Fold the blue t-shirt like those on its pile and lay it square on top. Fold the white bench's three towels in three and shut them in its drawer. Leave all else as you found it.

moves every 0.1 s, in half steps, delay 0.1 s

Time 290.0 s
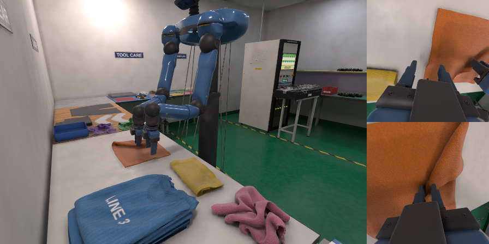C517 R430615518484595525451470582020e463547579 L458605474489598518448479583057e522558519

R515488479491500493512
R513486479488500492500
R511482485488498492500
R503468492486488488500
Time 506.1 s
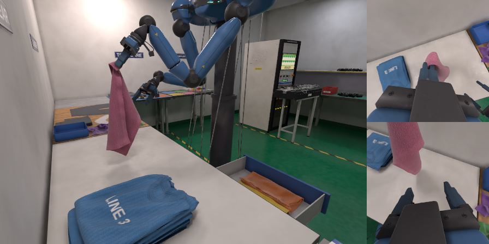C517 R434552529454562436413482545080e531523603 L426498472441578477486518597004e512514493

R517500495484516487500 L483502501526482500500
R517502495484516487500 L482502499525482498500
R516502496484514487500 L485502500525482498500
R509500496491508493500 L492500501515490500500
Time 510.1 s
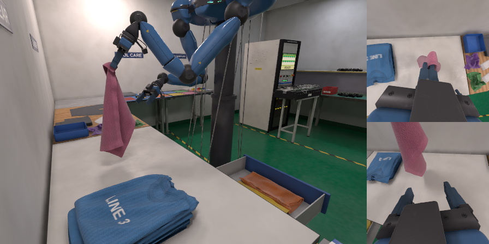C517 R438552527451557434419500559080e534520609 L421499472446583487470495595004e506509490

hold
hold
hold
hold
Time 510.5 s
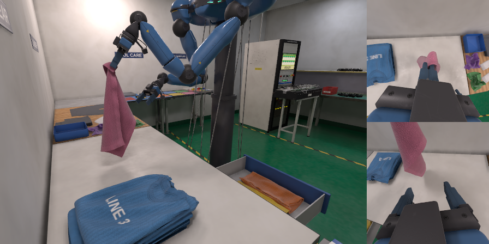C517 R438552527451557434419500559080e534520609 L421499472446583487470495595004e506509490

hold
hold
hold
hold
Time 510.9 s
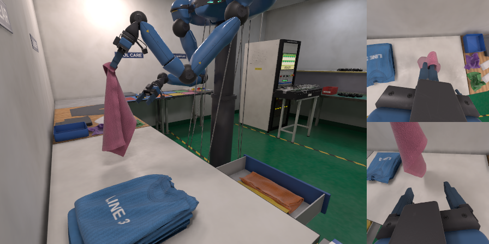C517 R438552527451557434419500559080e534520609 L421499472446583487470495595004e506509490

hold
hold
hold
hold
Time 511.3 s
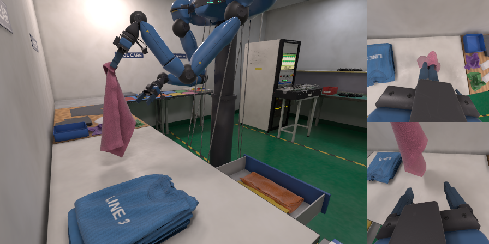C517 R438552527451557434419500559080e534520609 L421499472446583487470495595004e506509490

hold
hold
hold
hold
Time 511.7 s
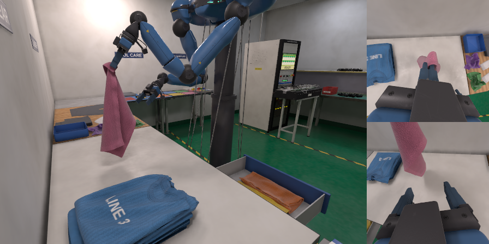C517 R438552527451557434419500559080e534520609 L421499472446583487470495595004e506509490

hold
hold
hold
hold
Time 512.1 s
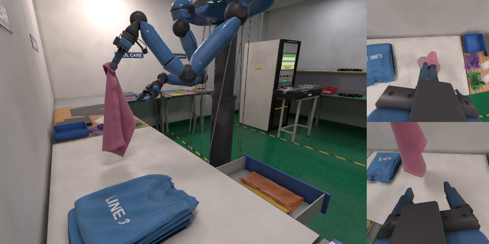C517 R438552527451557434419500559080e534520609 L421499472446583487470495595004e506509490

hold
hold
hold
hold
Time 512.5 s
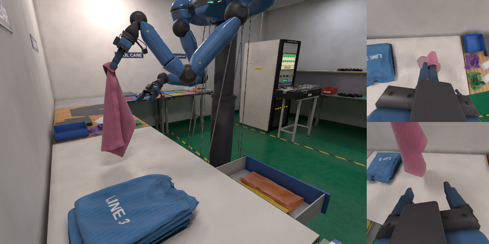C517 R438552527451557434419500559080e534520609 L421499472446583487470495595004e506509490

hold
hold
hold
R500496496499496498500 L500498500494510501500
R501492491500494500497 L499498503487520499500
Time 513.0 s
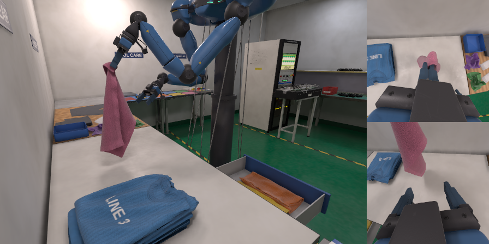C517 R438552527452557434419500559080e534520609 L421499472446583487471496595004e506509490

R502490490498494501500 L497500503486522497500
R502490490498494501500 L496500502485524495500
R502490490500492500500 L496498502485524495500
R502490488500492500497 L499498503485524495500
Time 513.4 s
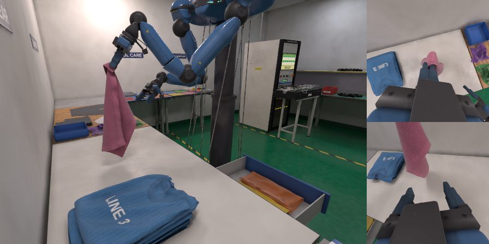C517 R439550525455557431416500555077e533521607 L420499472446583487488508599004e506509490

R502490488498494501500 L499500503483524496500
R502492490498492501500 L496500502483524496500
R502492490498492501500 L497500503485524495500
R502490490500494500500 L497498503485524495500
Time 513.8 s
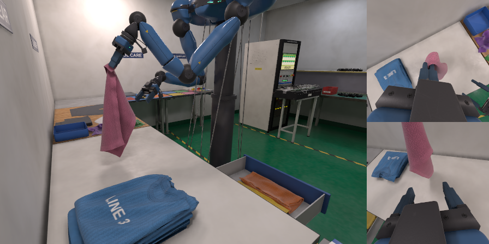C517 R439548522459556428413500550074e532522606 L419499472446583487506520598004e506508490

R502490490500494500500 L496498502483524496500
R502490490498492501496 L498500501483524496500
R502490490498492501500 L499500503486524497500
R502490488500494500495 L499498503486524497500
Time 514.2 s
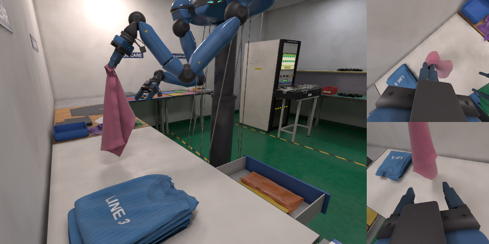C517 R439546520463555426411500545074e530523605 L419499473446583487525531592004e505508490

R502490488500494500500 L498498501485524495500
R502492490498492501496 L496500502483524496500
R502492490498492501500 L496500502483524496500
R502490490500492500500 L497500503485524495500
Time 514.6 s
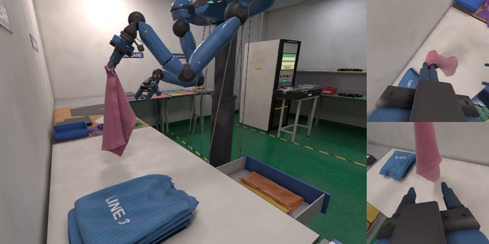C517 R440544518467555423408500540067e528524603 L418499473446583487542540581005e505508491

R502490490500492500500 L497498503485522495500
R502492490498494501497 L498498501483522496500
R502492490498494501500 L498498501484524498500
R502490490500492500500 L498500501486524497500
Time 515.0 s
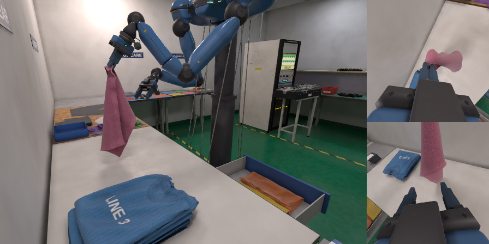C517 R440542515470554421406500535064e525525602 L417499474446583486556548567005e505507491

R502490490500492500500 L498500501485524495500
R502490488498494501497 L496498502485524495500
R502490488498494501500 L497498503485524495500
R502490490498492501500 L497498503483524496500
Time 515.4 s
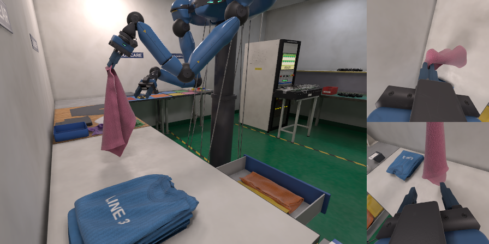C517 R441540513475554419405500530061e523526600 L417499474446583487569553550005e504507491

R502490490500492500500 L496498502484524498500
R502492490500494500500 L498498501486522497500
L500500500490512498500
L501500502497504499500
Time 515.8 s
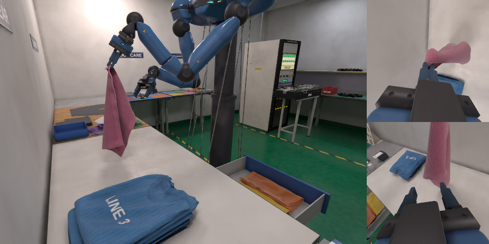C517 R441538511479553418403500525061e520527599 L416499474446583487577555532005e504507491

hold
hold
L500498500
hold
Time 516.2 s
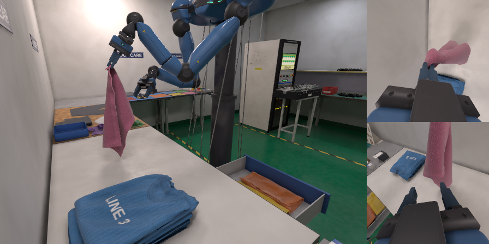C517 R441538511479553418403500525061e520527599 L416499475446583487577555531005e504507491

hold
hold
hold
hold
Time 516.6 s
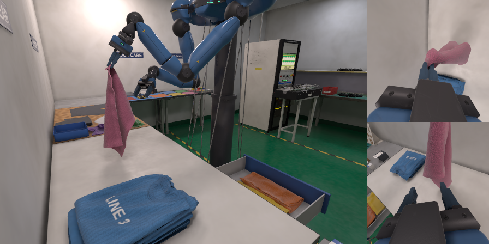C517 R441538511479553418403500525061e520527599 L416499474446583487577555531005e504507491

hold
hold
hold
hold
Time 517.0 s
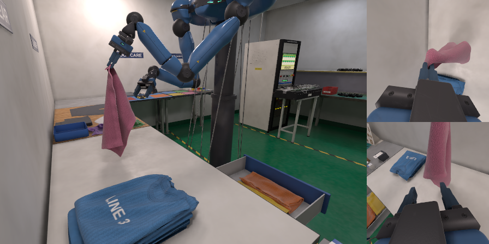C517 R441538511479553418403500525061e520527599 L416499475446583487577555531005e504507491

hold
hold
hold
hold
